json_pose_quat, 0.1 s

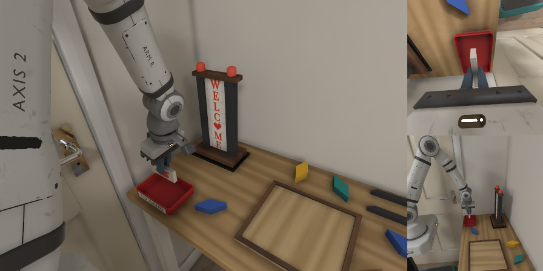R 445 210 116, 3 27 -96, -100 10 -1, 11. Base. Camera 113 -180 526, 68 49 -54, 54 -84 -8
{"arm": {"position": [0.445, 0.210, 0.116], "rotation": [0.102, -0.665, 0.734, 0.089], "gripper": 0.011}, "base": [0.000, 0.000, 0.000]}

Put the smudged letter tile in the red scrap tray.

{"arm": {"position": [0.442, 0.213, 0.108], "rotation": [0.103, -0.665, 0.734, 0.091], "gripper": 0.000}}
